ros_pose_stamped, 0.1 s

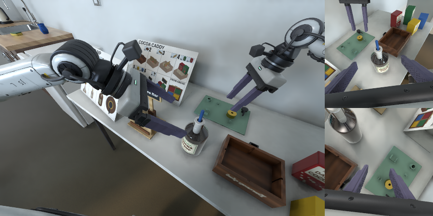R 561 -207 165, 5 28 -96, 100 3 6, 62. L 396 18 228, 23 -72 -66, -95 -30 0, 128. Camera 151 14 492, 70 12 -70, 17 -99 0
right_pose: {position: {x: 0.5614, y: -0.2072, z: 0.1647}, orientation: {x: -0.685, y: -0.715, z: -0.118, w: 0.079}}
right_gripper: {position: 0.0621}
left_pose: {position: {x: 0.3961, y: 0.0185, z: 0.2277}, orientation: {x: 0.735, y: -0.537, z: 0.334, w: 0.244}}
left_gripper: {position: 0.1280}

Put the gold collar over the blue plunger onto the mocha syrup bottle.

right_pose: {position: {x: 0.5918, y: -0.2331, z: 0.1290}, orientation: {x: -0.650, y: -0.755, z: -0.074, w: 0.045}}
left_pose: {position: {x: 0.3961, y: 0.0184, z: 0.2278}, orientation: {x: 0.734, y: -0.537, z: 0.334, w: 0.245}}
